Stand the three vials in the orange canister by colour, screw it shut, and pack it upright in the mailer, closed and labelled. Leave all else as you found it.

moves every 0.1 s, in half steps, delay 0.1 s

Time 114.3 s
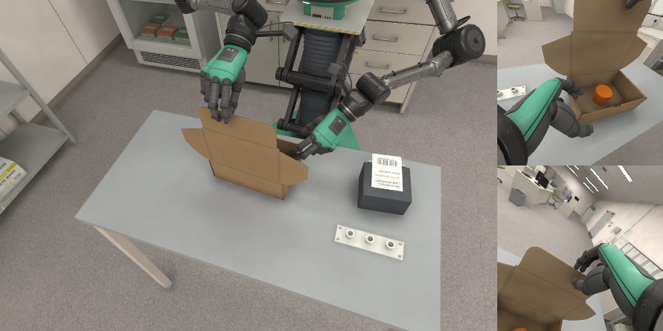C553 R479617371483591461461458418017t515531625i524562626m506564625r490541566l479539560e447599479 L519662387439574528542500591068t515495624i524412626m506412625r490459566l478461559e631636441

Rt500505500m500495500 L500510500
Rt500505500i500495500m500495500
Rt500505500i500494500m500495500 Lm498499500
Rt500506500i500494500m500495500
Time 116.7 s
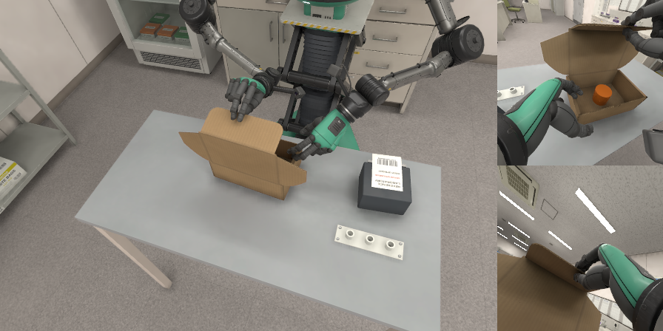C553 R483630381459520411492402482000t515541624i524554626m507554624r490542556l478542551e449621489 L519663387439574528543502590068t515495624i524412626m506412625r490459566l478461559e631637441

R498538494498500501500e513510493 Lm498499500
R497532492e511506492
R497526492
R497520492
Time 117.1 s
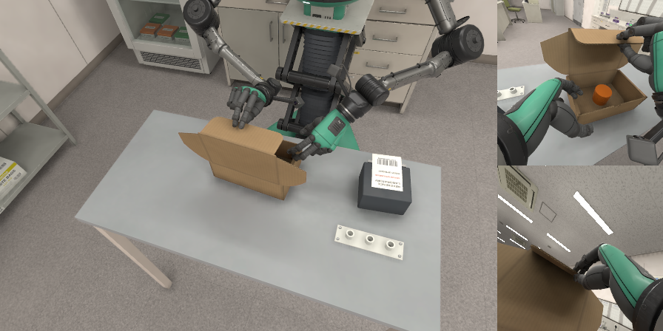C553 R483636381459516410493401486000t515540625i523553626m506553624r490542556l478542551e451623488 L519663387439574528543501590068t515495624i524412626m506411625r490459566l478461559e631637441

R498518494 Lm498499501
hold
hold
hold
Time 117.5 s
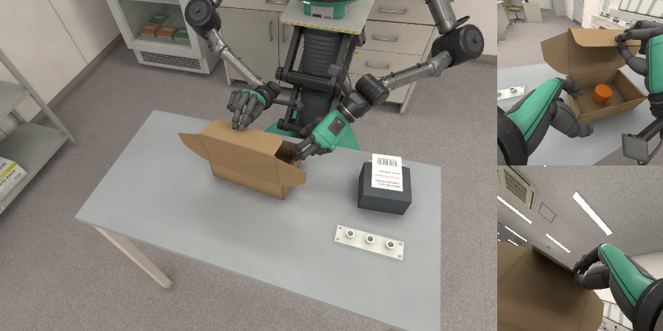C553 R483637381459515410493401487000t515540625i524554626m507555624r490542556l478542551e452624487 L519663387439574528543501590068t515495624i524412626m506411625r490459566l478461559e631637441

R502506496t501512496i499493498m499495498r500501500 Lt500494500i500504500m500505500
R505500496506502498500t500499500i500499500m500499500r500500499 Lt500489500i500510500m500511500
R506492501508502497500i500501500m500501500r500499500 Lt500488500i500510500m500512500
R507482507511500495500t500499500i499502500m500502500r500499500 Lt500490500i500510500m499512500
R508470511515500494500t500499500m500503500 Lt500497500m499505500
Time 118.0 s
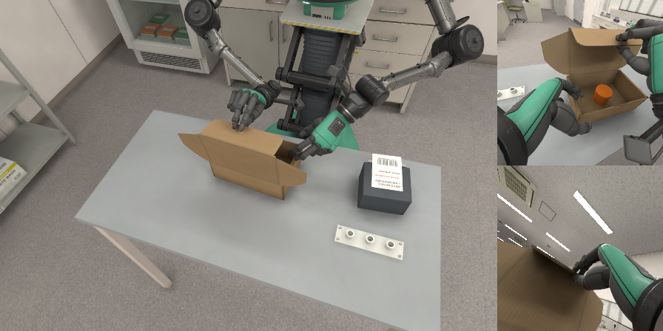C553 R483636381458517411492401485002t515538625i524555627m506555625r490542556l478542551e452624487 L519663387439574527542501591053t515486624i524420626m507416625r490459566l478461559e631637441

R509464516517500493500t500497500i500502500m500503500r500501500 Lt500498500m499506500
R511460519519500492500t500492499i500511499m500509500r500500503l500499503 Lt500499500
R513460525519500492500t500487499i500514498m500514500r500499504e475478510 L503502500
R515458531519500492500t500484500i499520497m500518501r500499507l501498506e477476509 L505480496m499506500
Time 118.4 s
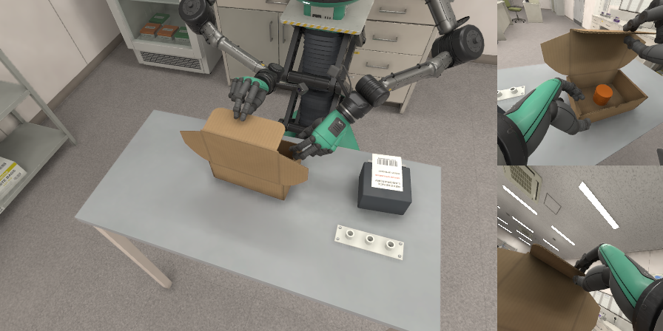C553 R485630384459529413487404474009t515536625i524559627m506560625r490542556l478541551e448621490 L519663387439574528542501591044t515482624i524425626m508419626r490459566l478461559e631637441

R515456534519498489500t500487500i500511499 L511456487m499501500
R499458526523490474500i500504500m500506500r500500503l500500503 L529438462504500505500t500495499i500503499m499502499r500500499
R481462514526482457500m500499500r500500502l500500502 L544442438507500510500t500499500i500500499m499502500r500501500
R466466507527476446500r500500502l500500502 L560458420507500513500
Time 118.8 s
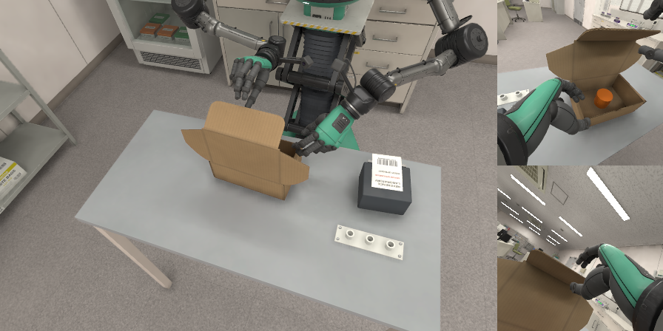C553 R488622390465545418479411460041t515520625i523576625m506577626r490540563l479540557e442617493 L521656384439574529542500591041t515480624i524426626m507423626r490459566l478461559e632634439

R456470507526476444500r500500502e448452562 L564476412507500513500t500502500m500502500
R442476512528476443500r500500502 L557486402505500514500
R427480515529476445500 L538486396506500515500t500501500
R410492515529474445500 L506480399507500513500
